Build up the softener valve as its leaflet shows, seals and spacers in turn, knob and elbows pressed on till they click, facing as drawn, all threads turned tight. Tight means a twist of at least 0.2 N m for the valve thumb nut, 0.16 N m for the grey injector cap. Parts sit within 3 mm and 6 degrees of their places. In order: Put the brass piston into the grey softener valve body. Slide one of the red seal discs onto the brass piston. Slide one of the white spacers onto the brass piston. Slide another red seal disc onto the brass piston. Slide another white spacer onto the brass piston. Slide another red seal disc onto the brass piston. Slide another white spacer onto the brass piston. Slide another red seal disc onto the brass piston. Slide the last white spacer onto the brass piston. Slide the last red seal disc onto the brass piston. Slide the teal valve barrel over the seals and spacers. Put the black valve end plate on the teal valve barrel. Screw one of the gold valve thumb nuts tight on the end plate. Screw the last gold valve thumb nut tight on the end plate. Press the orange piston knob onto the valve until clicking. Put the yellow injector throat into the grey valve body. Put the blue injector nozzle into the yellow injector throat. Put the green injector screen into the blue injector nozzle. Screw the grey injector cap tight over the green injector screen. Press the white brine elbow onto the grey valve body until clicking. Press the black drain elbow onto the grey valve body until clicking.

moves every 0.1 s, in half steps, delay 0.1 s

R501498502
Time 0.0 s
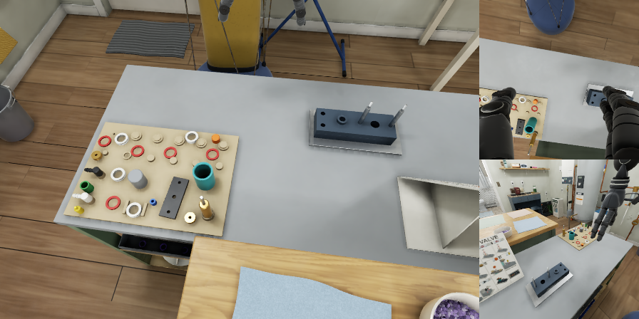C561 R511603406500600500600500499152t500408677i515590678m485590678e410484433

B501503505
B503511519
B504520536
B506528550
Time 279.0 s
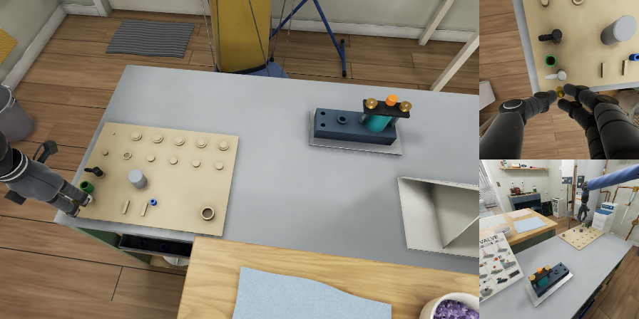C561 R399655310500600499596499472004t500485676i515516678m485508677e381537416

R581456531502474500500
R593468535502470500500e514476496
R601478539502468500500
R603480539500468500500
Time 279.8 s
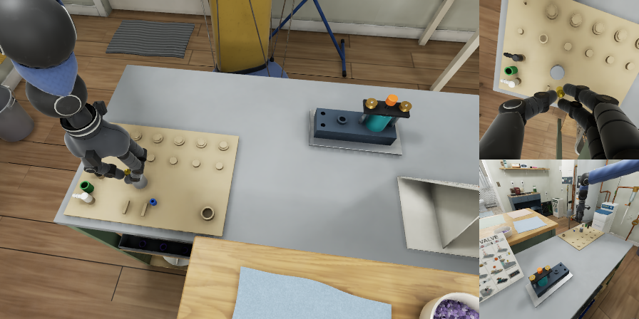C561 R438643325500600499599500517004t500485676i515516678m485508677e385526416

R601482539500468500500e535488483
R601480537500468498500e537486483
R599480539502468498500
R599480539502468500500
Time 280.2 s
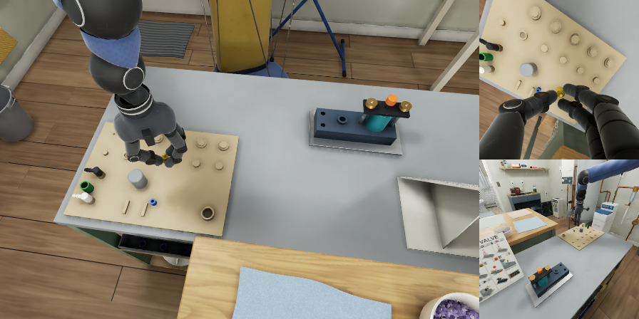C561 R460640333500600499592500540004t500485676i515516678m485508677e393522413

R601482539500468500500
R603482539500468500500t500502500i500495498e551486480
R599480539502468500500e557482480
R601480539502468498500e559484480
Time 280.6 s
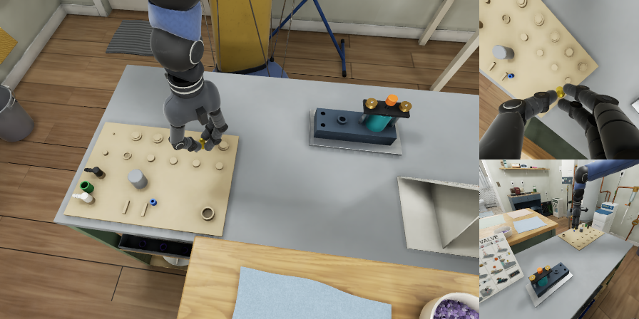C561 R482636341500600499579501561004t500485676i515516678m485508677e404518409

R601482539500468498500
R599480537500468500500
R599480537500468500500
R601480539500468498500e570484486
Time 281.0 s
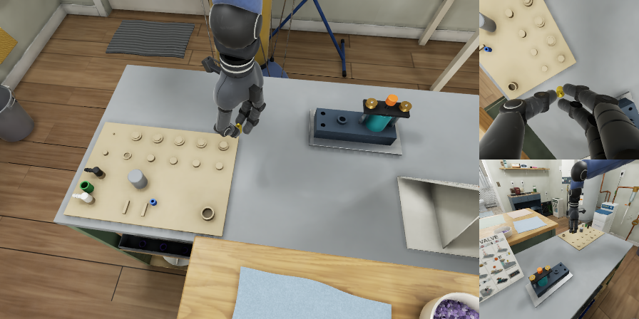C561 R504632349500600499561501579004t500485677i515516678m485508677e418514406

R601482539500468498500
R601480539500468500500
R599480539500468500500
R599480537500468500500e580488491
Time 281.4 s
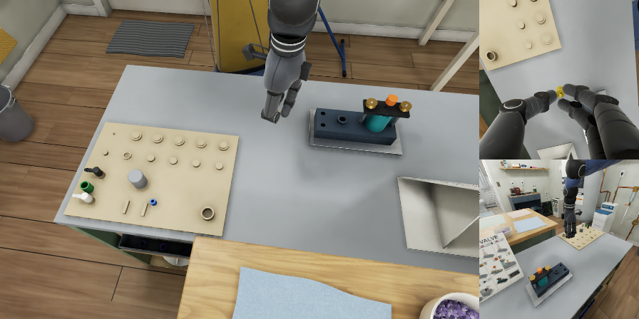C561 R526629358500600499540501592004t500485677i515516678m485508677e434510404

R599482537500468500500e582486495
R601482539500468500500e584488497
R601482539500468498500e584490499
R599484539500468498500
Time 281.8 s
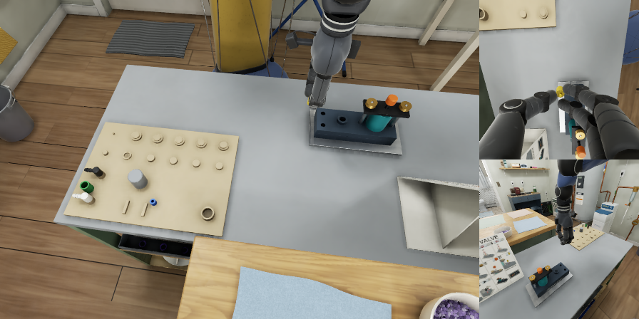C561 R548625366500600499517501599004t500485677i515516678m485508677e453506404

R591494537500470500500
R583506531500474500500
R567524526500480498500
R545540519500486498500
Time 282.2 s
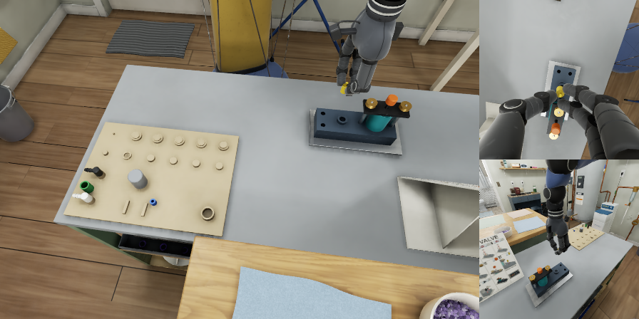C561 R567626373500600500495500600004t500485677i515516678m485508677e468507404

R524550511500492500500e532532493
R512552506e520532491
R504554504e510536490
R500552502
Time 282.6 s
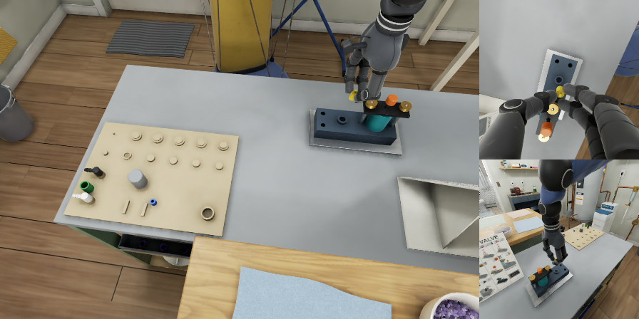C561 R572637375500600500490500600004t500485677i515516678m485508677e473513403

R502548502
R502544502
R500534504
R500524504
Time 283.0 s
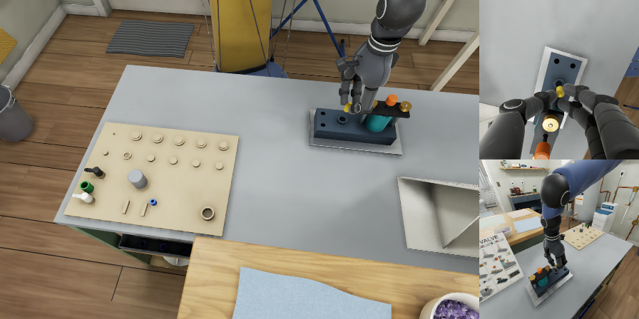C561 R572648375500600500490500600004t500485677i515516678m485508677e474520401

R500510502
R502502502
hold
hold
hold
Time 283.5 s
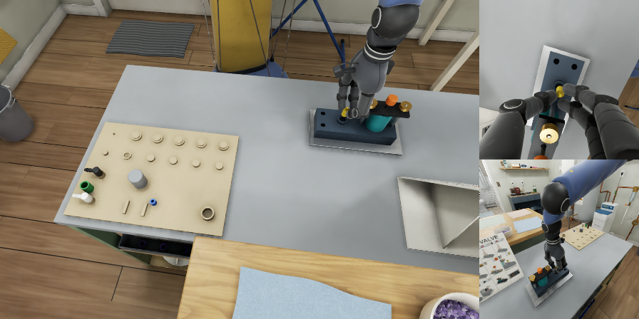C561 R572651375500600500490500600004t500485677i515516678m485508677e475521401

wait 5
R500498502
R500500500
hold
hold
hold
R502506502500498502500
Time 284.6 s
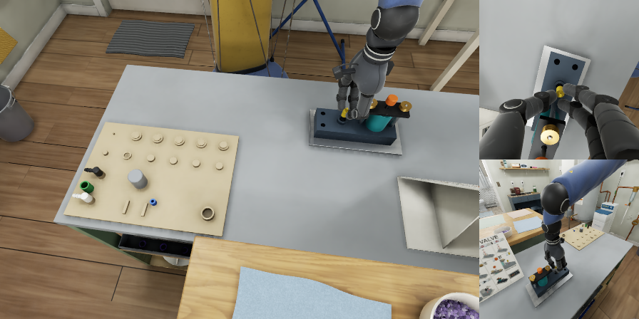C561 R572651374500600500490500600004t500485677i515516678m485508677e474521401

R502516500502498506500
R502518498
R502516498
R500514502
